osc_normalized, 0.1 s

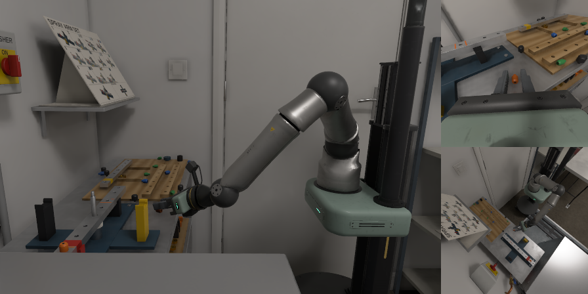R 642 208 29, 82 -45 -34, -48 -88 0, 25. Base. Camera 478 1070 403, -1 -97 -23, -100 1 1

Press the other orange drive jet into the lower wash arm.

[0.001, 0.000, -0.029, 0.000, 0.000, 0.000, 0.54, 0.000, 0.000, 0.000]
